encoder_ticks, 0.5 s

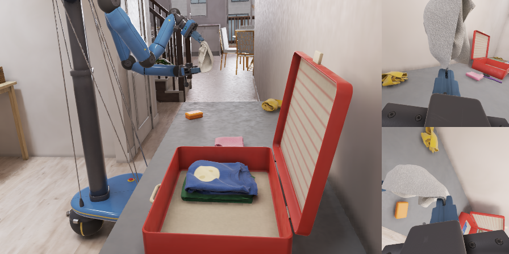R joints -34 27 114 -54 -113 -49, 559 -95 408, 56 -52 -64, 47 -43 77, 3. L joints -9 6 78 104 -57 -103, 555 -44 232, 43 -89 14, -90 -43 0, 2. Torso joints 766. Base. Camera 109 -2039 574, 18 93 -32, 98 -20 -4
1663,2359,3348,1428,761,1491,3,1944,2112,2934,3233,1401,870,2,766,0,0,2048

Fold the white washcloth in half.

1662,2360,3348,1428,761,1492,0,1968,2104,2941,3226,1379,883,42,766,0,0,2048
